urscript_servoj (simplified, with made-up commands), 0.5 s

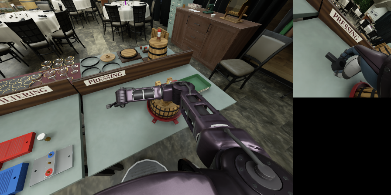R joints 69 19 -92 96 32 -73 78, 522 43 916, 1 1 -100, 99 15 1, 31, tips 13 14 104, 21 58 106, 6 58 105, -9 35 47, -18 35 43. Torso joints 731. Base. Head -14 52. Camera 125 -20 1446, 60 -15 -78, -25 -97 0
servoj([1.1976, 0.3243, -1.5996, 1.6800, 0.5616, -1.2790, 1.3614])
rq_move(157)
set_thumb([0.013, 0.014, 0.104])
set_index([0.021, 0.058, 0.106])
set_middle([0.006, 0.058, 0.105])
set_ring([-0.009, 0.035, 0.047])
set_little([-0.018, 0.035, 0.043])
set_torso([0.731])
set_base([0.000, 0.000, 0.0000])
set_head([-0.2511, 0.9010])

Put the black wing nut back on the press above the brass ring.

servoj([1.4597, 0.6674, -1.6505, 1.9579, 0.8184, -1.2348, 1.2796])
rq_move(204)
set_thumb([0.016, 0.042, 0.096])
set_index([0.019, 0.044, 0.101])
set_middle([0.005, 0.045, 0.100])
set_little([-0.018, 0.034, 0.043])
